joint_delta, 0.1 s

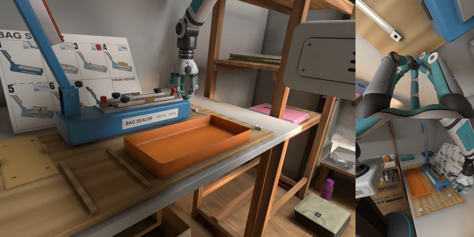R joints 7 56 80 0 45 -8, 682 -74 56, -1 0 -100, 100 2 -1, 18, tips 0 -18 146, 17 -6 145, 10 13 145, -10 13 145, -17 -6 145. Torso joints 785. Base. Camera 34 494 264, 72 -61 -33, -63 -78 6

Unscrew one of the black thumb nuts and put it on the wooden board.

R500522495503481566485t500509495i488501494m494492495r506493495l514501493 B500500500
